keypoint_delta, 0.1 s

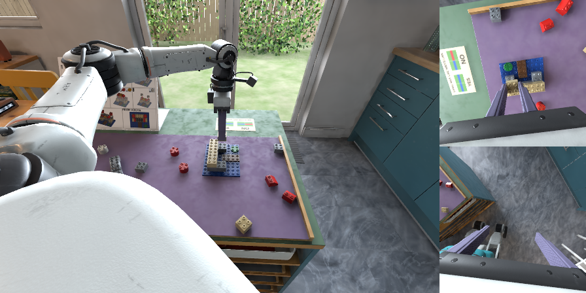R 396 156 -90, 0 100 0, 67 0 -74, 128. L 8 402 533, 0 100 -1, -4 -1 -100, 30. Base. Head 48 41. Camera 503, 0 66 75, 100 0 0

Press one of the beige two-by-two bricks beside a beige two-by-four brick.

R500500500 L503510505501501531499499473 E500500
